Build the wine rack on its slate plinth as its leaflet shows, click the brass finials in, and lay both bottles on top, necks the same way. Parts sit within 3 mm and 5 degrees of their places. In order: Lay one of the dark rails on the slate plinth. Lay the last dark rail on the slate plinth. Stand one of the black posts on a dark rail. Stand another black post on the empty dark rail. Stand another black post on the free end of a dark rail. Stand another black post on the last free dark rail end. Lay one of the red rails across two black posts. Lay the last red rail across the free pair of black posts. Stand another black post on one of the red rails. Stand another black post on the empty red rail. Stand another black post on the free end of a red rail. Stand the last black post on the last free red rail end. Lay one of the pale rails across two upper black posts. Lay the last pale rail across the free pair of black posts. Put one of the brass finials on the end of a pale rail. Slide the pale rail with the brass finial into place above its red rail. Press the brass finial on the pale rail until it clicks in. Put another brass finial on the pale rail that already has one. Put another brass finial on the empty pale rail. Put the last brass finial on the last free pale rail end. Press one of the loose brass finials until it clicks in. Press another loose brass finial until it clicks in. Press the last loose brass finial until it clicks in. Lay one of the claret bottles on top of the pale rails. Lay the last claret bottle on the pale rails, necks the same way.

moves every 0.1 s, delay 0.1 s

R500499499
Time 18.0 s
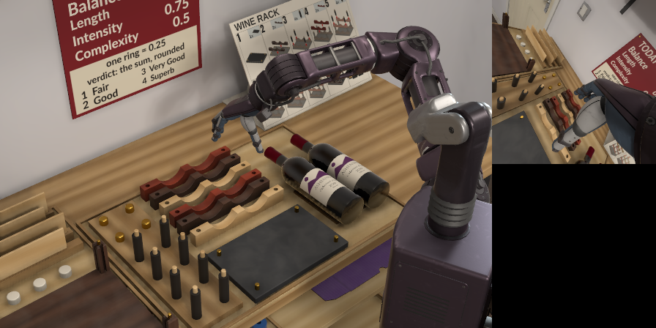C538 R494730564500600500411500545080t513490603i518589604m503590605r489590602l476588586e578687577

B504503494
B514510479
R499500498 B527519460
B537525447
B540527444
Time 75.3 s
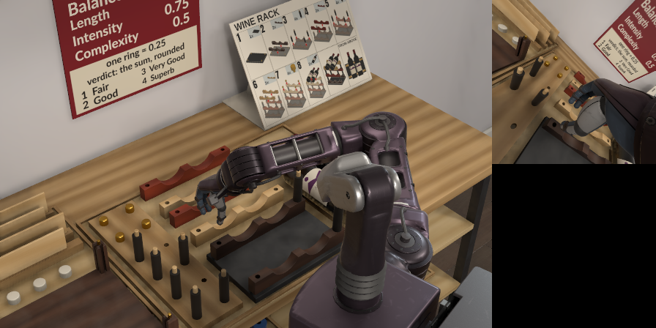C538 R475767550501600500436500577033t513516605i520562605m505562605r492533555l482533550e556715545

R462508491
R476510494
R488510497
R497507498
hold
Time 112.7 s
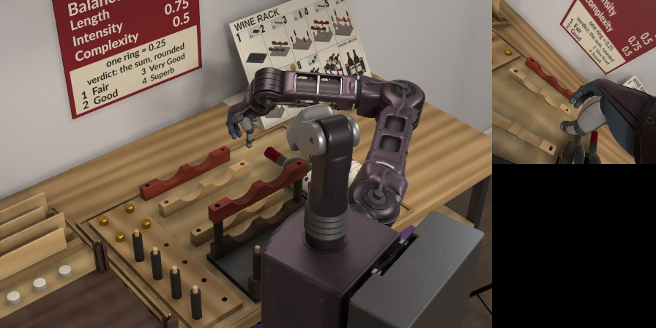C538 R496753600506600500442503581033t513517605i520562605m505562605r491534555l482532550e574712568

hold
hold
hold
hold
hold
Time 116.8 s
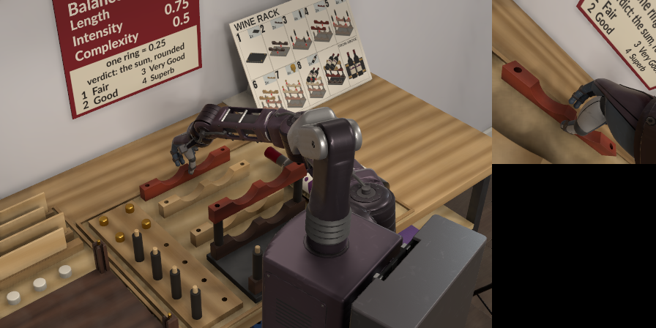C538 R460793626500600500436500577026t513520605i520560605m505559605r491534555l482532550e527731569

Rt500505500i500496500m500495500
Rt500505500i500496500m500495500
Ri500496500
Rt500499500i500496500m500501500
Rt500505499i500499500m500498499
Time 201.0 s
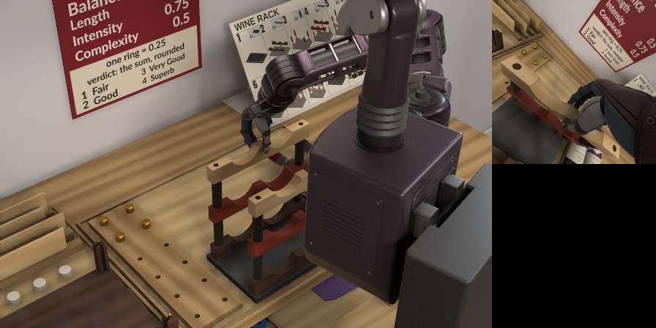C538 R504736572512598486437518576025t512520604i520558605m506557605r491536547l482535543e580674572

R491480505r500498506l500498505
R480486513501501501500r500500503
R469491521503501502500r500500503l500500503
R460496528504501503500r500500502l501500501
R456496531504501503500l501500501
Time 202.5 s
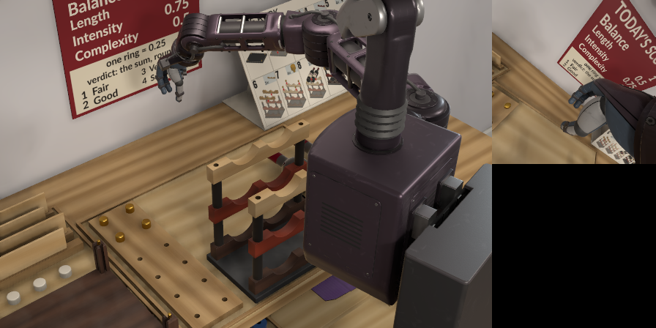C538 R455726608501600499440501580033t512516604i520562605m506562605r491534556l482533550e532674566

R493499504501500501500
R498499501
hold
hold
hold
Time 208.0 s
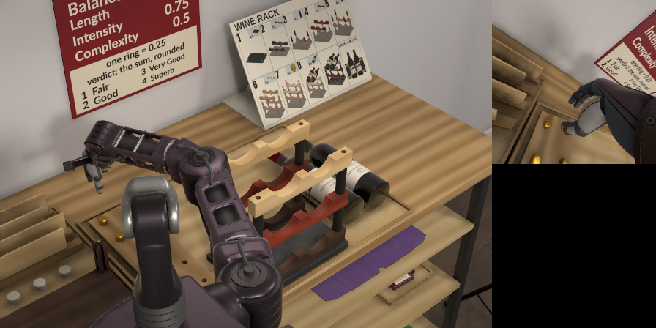C538 R415770578500600501459499591033t512516604i520562605m506562605r491534556l482533550e480718518

R500509498e502513500
R500503498
hold
hold
hold
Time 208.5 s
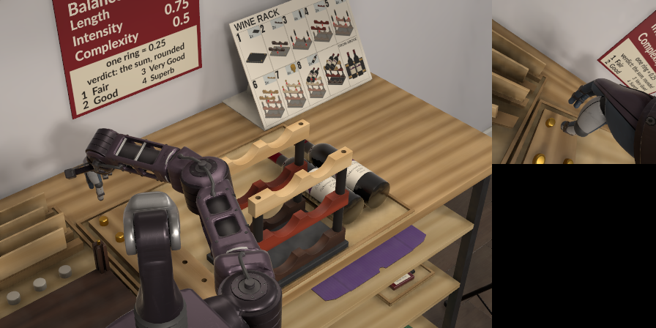C538 R415772578500600501459499591033t512516604i520562605m506562605r491534556l482533550e480721518

R500509499
R500519500
R501530500
R501533501500499500500
R501528500
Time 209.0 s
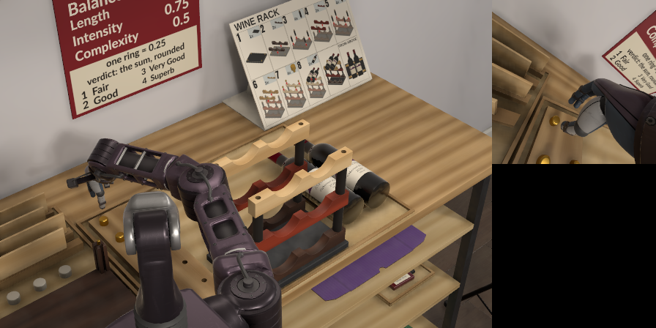C538 R416782579500600500458500591033t512516604i520562605m506562605r491534556l482533550e479726517

R501519500
R500510499500500500500
hold
hold
hold
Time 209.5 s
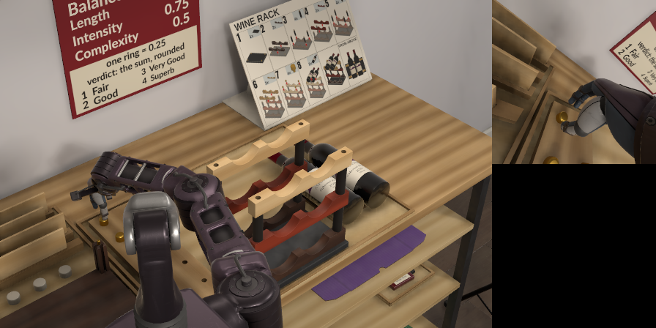C538 R416787579500600500458500591033t512516604i520562605m506562605r491534556l482533550e477729516

hold
R500504498
R500509498
R500514498
R500514498t501505500i500495500m500495500
R500512498
R500508498i500495500
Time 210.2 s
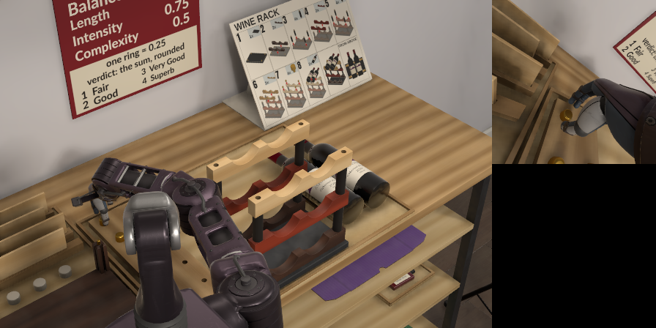C538 R416793579500600500458500591029t512518604i520560605m506560605r491534556l482533550e476733515

R500503499t500504500i500495500m500495500
Rt500504500i500495500m500495500
Rt500504500i500495500
Rt500504500i500495500m500495500
Rt500502500i500495500m499500500
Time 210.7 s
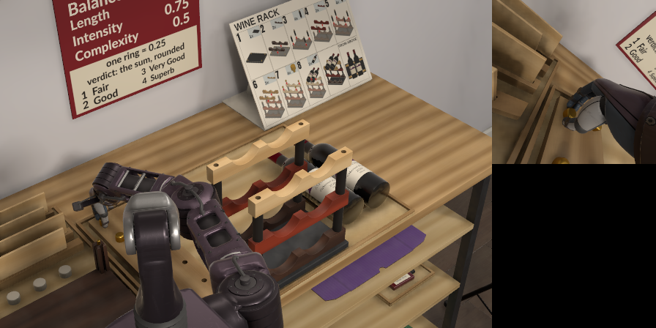C538 R416794579500600500458500591016t513524605i520552605m506554605r491534556l482533550e475733515

Rt500499500i500494500
Rt500504499i499498499m500497499
R500500498t501510497i499497498m500494498r500500498l501500499
Rm500495498l501500498
R500495498t501512497i499496498m500495498r500500497
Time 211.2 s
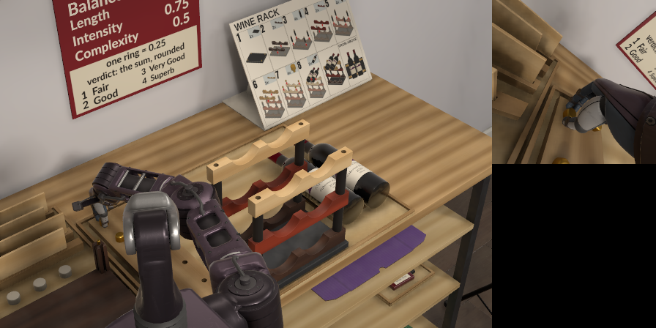C538 R416794579500600500458500591013t513525604i520550605m505552605r491534555l482533549e475733515

R500488499t501510497l501500498
R500475499i499495498r500500498l501500498
R501462498t501510497m499494498r500500498
R505451499i499495499r500500498l500500498
R512445500500501500500
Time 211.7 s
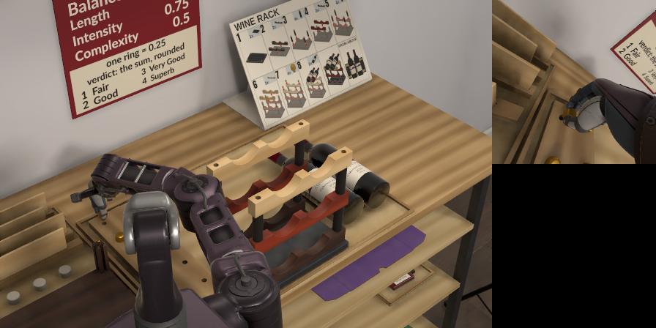C538 R416784579500600500458500591013t513526604i520550605m505553605r492533552l483533546e480726517

R521443501500503500500t501512497r500500498l500500498
R532447501500505500500t501513496i499494498m500493497r500500498
R541453502500506500500t501514496i499493498r500501498l500501498
R548460503499506500500
R552466503499507500500t500514496r500501499
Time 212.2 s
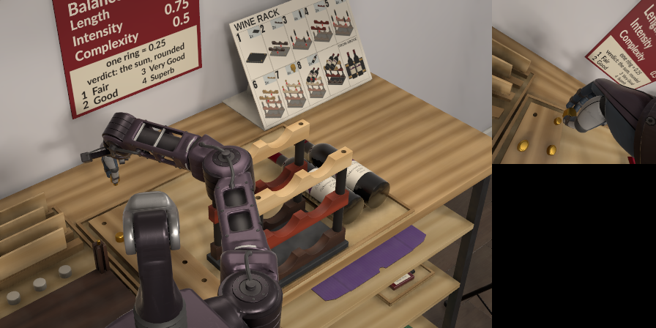C538 R430759581500600501464499593012t513526604i520550605m505552605r492534549l482534544e497714520

R555471504500507499500r500501499l500501499
R557474504500508499500
R558476504500508500500
R559477504500508500500
R559477504500508500500m500492497r500501499
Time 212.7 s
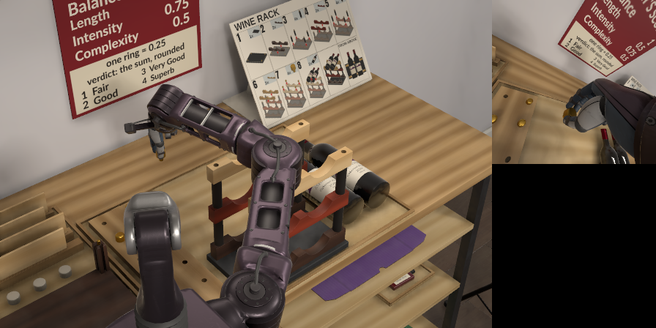C538 R457747583500600500476500597012t513526604i520549605m505552605r492535548l482535543e517709517

R559477504499508499500
R558477503499508499500
R558477504500508500500
R559477504500508500500
R558477504500508500500e522493488
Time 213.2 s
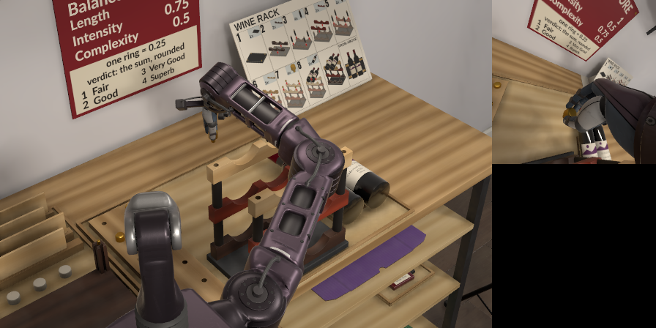C538 R485736586499600500489500599012t513526604i520549605m505552605r492536547l482535543e532708512

R558478504500508499500e520490487
R557477504500508499500e516489488
R557478504500508499500e512489491
R553479504500507500500e509489491
R546482503500506500500e506491493
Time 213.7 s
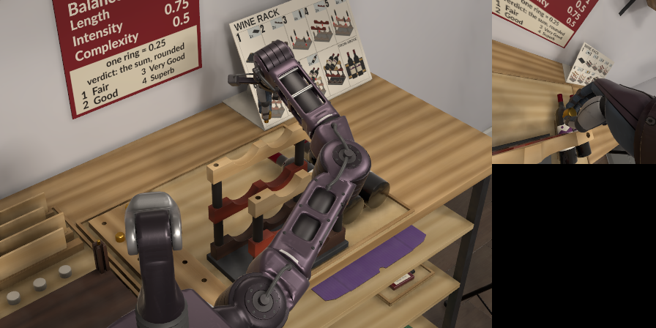C538 R514725589500600499502501600012t513526604i520549605m505552605r492536547l482535543e539703507

R534491502500505499500
R523503501500504499500
R512513500
R505516499
R500512499
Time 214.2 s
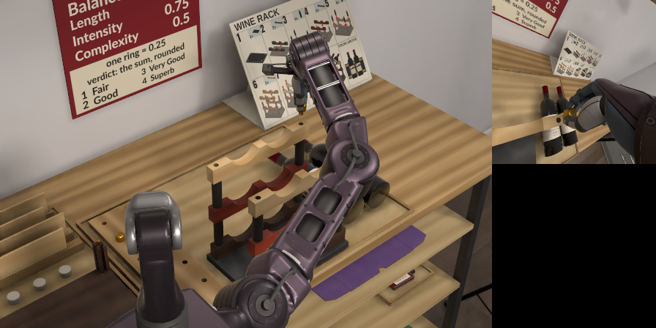C538 R527725590500600499509501600012t513526604i520549605m505552605r492536547l482535543e542704505

hold
hold
hold
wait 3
R498500498
R498502497
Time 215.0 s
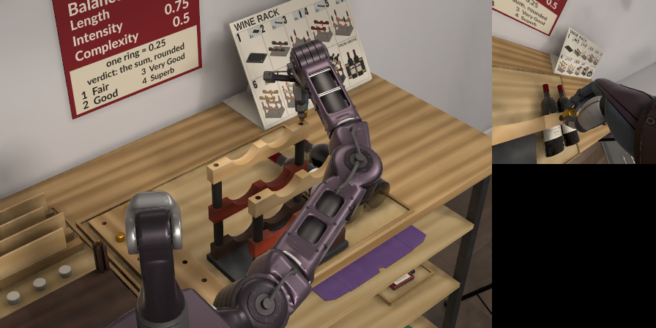C538 R527728590500600499509501600012t513526604i520549605m505552605r492536547l482535543e542705505

R498503496500500499500
R498503497
R499502498
R499502499
R499502499
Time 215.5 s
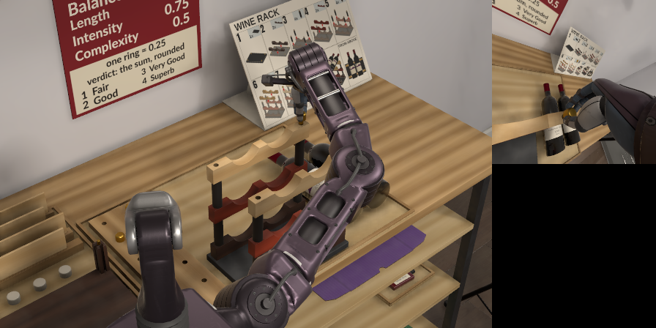C538 R526729590501600499509501600012t513526604i520549605m505552605r492536547l482535543e543706505

R499502498
R500502498
R500503499
R499503500
R499504499
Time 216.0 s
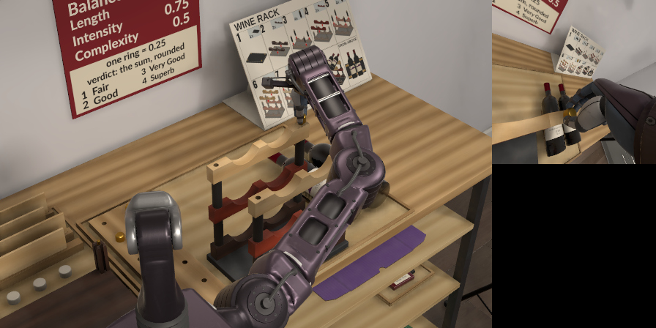C538 R526731590501600499509501600012t513526604i520549605m505552605r492536547l482535543e544706505

R499503499
Rt502514495m500492496
hold
hold
R499500499t502520493i498490496m500489495
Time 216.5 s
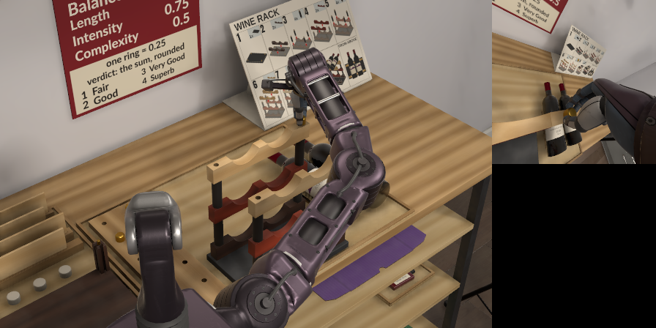C538 R526732590501600499509501600012t513526604i520549605m505552605r492536547l482535543e544707505

R499501499t502524490i498488495m500487494
R499503498t503525490i497487495
R500505498m499486494
R500506499
R500508500
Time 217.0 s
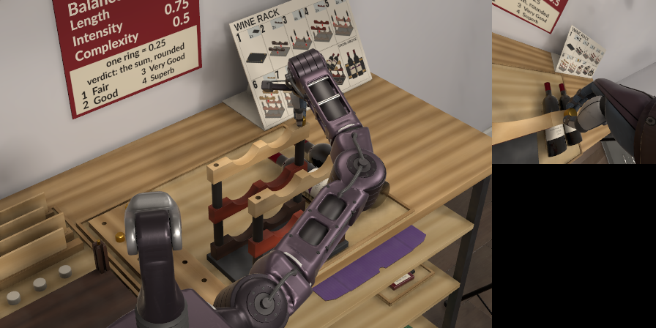C538 R526732589501600500509500600011t513526604i519548605m505552605r492536547l482535543e544707505

R500510500
R500512500
R500514500
R500516500t503526489i499488495m500487495
R501516500
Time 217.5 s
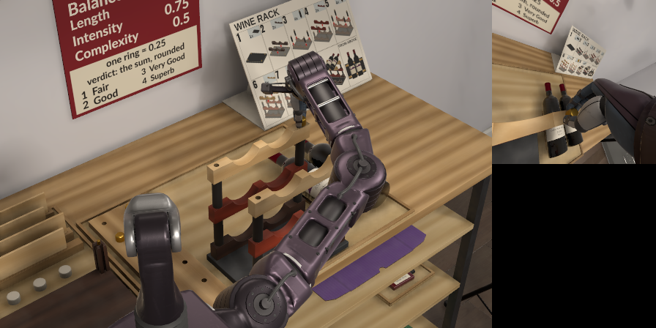C538 R526733589500600501508499600010t513527604i519547605m504552605r492536547l482535543e544708505

R500501502500500500500
R500501502499500500500
hold
hold
R500502498
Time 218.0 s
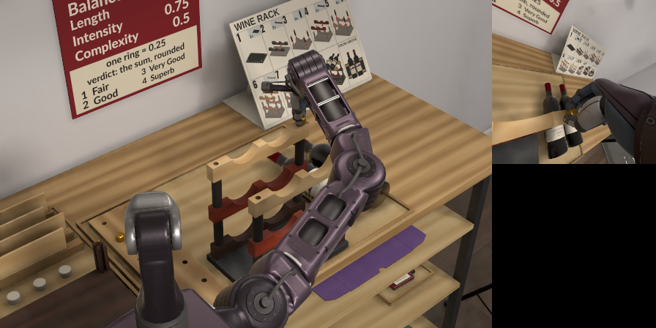C538 R526733590500600500508500600009t514528604i520546605m504553605r492536547l482535543e544708505

hold
hold
R501502499499501500500t501519493i498493497m500489495
R501501499498501500500t500506498i499498499m500496499
R501500499t500499500i500501500m500501500
R501500500t500497500i500503500m500503500
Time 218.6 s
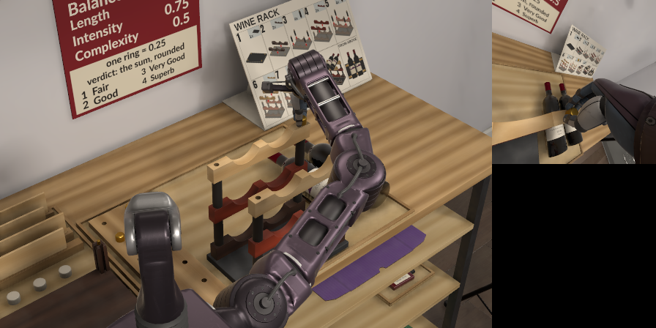C538 R526733590500600499509501600011t514527604i521547605m504553605r492536547l482535543e544707505

R501500499t500496500i500505500m500505500
Rt499494500i501511500m500507500r500500503l500500502
Rt499494500i500510500m501507500r500499503l500499502
Rt499498500i499506500r500498506l500498505
R499499499t499505500i499497500m501496500r500498507l501498506
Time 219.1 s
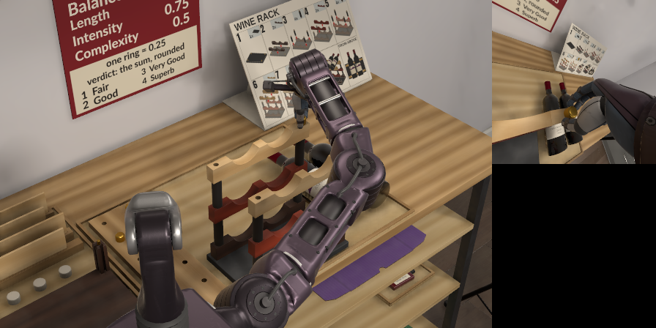C538 R527733590500600498509502600027t513520604i521558605m505560605r492535549l482534544e544707505

Rt499505500i499497500m500496500
Rt500505500m500495500
Rt500499501i500497501m500501500
Rt500499500
Ri500496501
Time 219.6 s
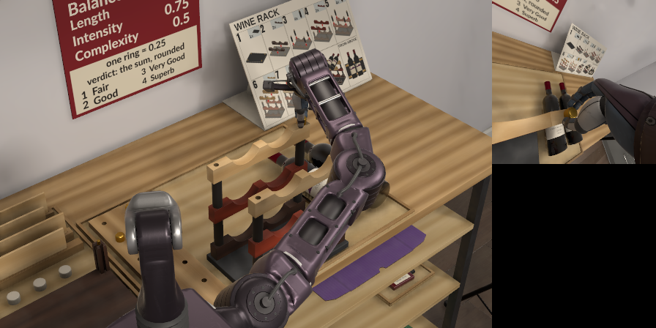C538 R527733590500600498509502600022t513522605i520554605m505559606r492533556l482532550e544707505

Ri500494500m500501500
Ri500493500
Ri500493499
Rt501505499i499496498m500497499r500500499
Rt501514497i499495497m500493498r500500498l500500498
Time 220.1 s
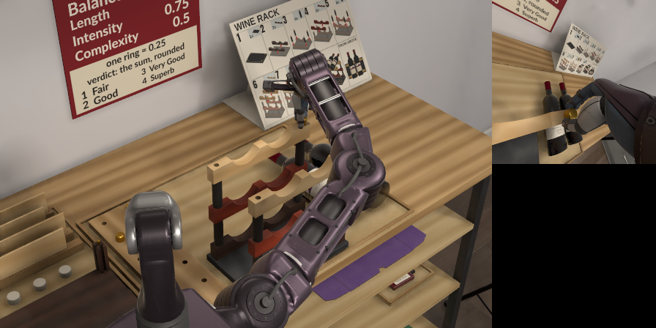C538 R527733590500600498509502600020t512521604i520547606m505560605r492533556l482532550e544707505

Rt502516496m500493498r500500497
Ri499494498l501500498
Rt501509497i499495498m500494498r500500497l501500498
Rt500510496i498494498m500492497
Rt499512495m499490496r500500498l500500498
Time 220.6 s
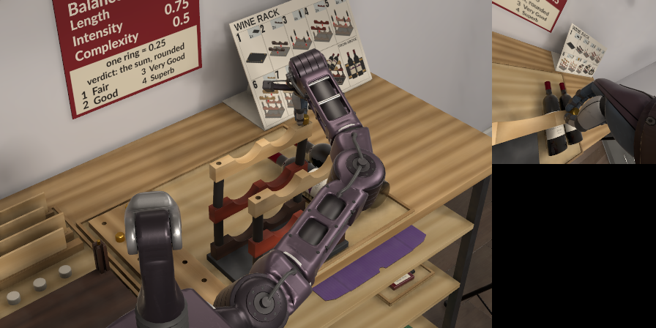C538 R527733590500600498509501600006t514530603i519543603m505556604r492533552l483533547e544707505

Rt499512495r500500498l500500498
Rt499514495i500496499m499489496r500500498
Ri500496499r500500498l500501498
Rt499514495i499494498m500489496r500501498
Rt501511496m501496500
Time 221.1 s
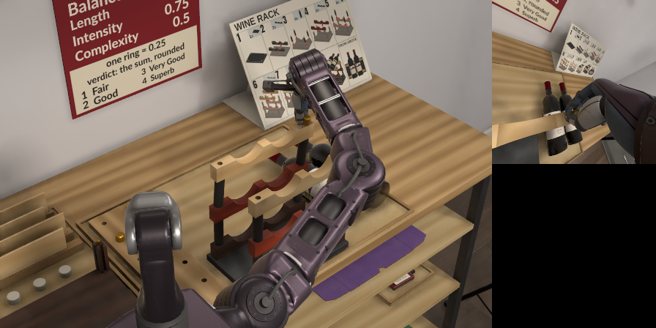C538 R527733590500600498509502600000t512537601i519542604m504547601r492533549l483533544e544707505

Rt503510496i498491497m500499501l500501499
Rt501495504i501500501m501502504r499500507l500499506
Rt501495504m500501503
Rt501497503m501500502
R498499499501500499500t501502501m500497501
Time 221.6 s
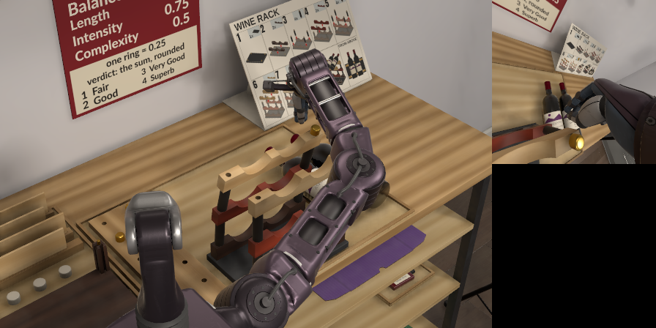C538 R527733590500600498509502600000t512534604i520542605m505547605r491534554l482532549e544707505

Rm500496500
R498499499m500495500
Rt501509497i498495499m500496498r500500499
R499497499t502512495i498494498m500496497l500500499
R500489499t501502498i499502500m500503499
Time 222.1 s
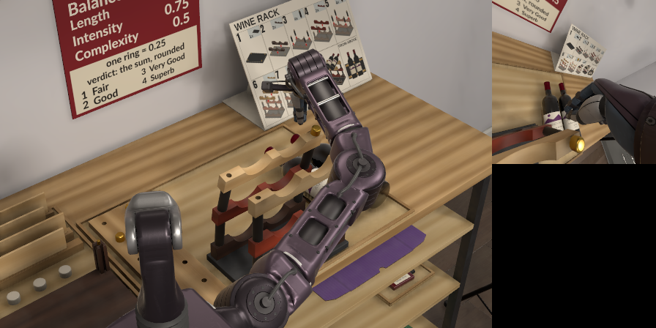C538 R527733590501600499509501600000t512537604i520542605m505544605r491534555l482532550e544707505

R499481498t501487500i501513501m500513500l500501500
R499480498t500479501i500520500m500513500r500500501l500500501
R499484498i500516500m500515501
R500491499i499510499
hold
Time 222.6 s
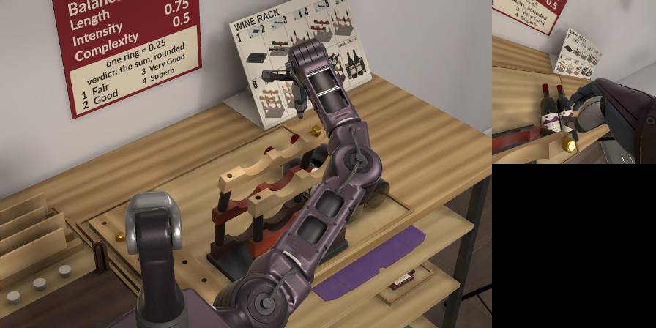C538 R527726590501600499509501600027t512519605i520559606m506559605r491534555l482533550e542704506

Ri500502500
hold
hold
B499497500
B497491500
B495482500
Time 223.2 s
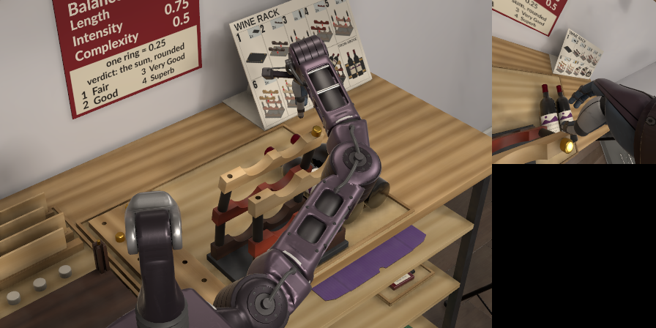C538 R527725590501600499509501600033t512516605i520562605m506562605r491534556l482533550e543704506

B492473501
B490464501
B488456501
B486451501
B484446501
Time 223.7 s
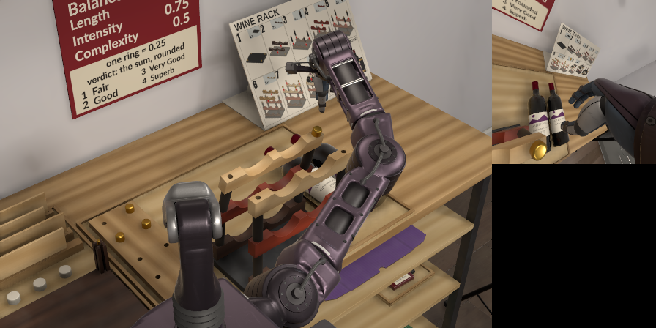C538 R543726597501600499509501600033t512516605i520562605m506562605r491534556l482533550e560704514

B483443501
B483440501
B483441501
B483441501
B484444501
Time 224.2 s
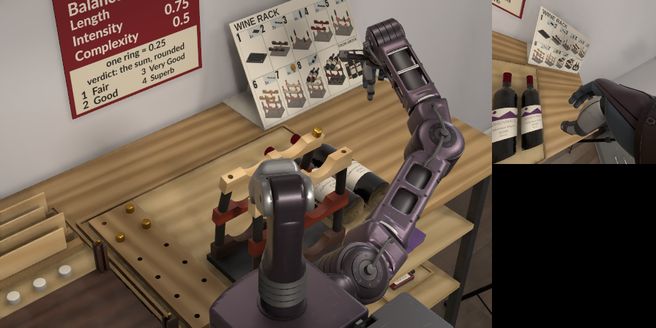C538 R571726609501600499508501600033t512516605i520562605m506562605r491534556l482533550e589704526

B485447501
B487452501
B488459501
B490466501
B492474500
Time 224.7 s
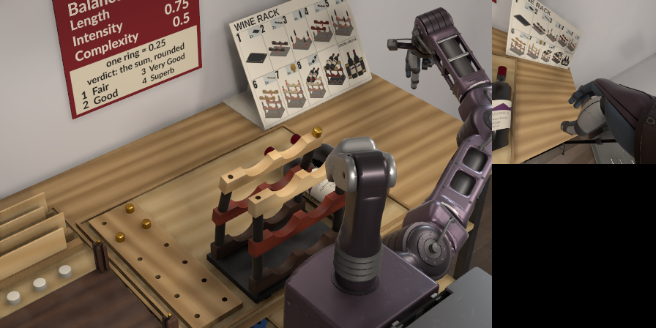C538 R594726620501600499508501600033t512516605i520562605m506562605r491534556l482533550e611704536

B495483500
B498491500
hold
hold
hold
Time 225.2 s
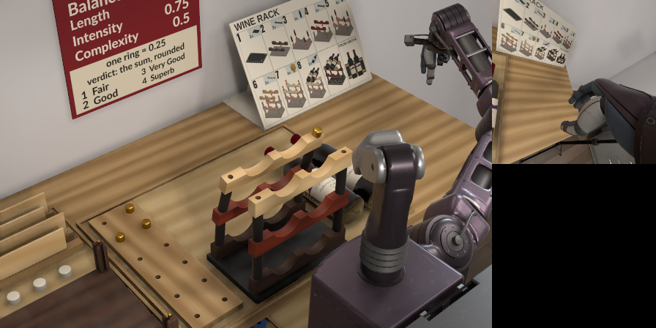C538 R599725622501600499508501600033t512516605i520562605m506562605r491534556l482533550e615704538

hold
hold
hold
hold
R489499495500498500500t500497500i500503500m500503500
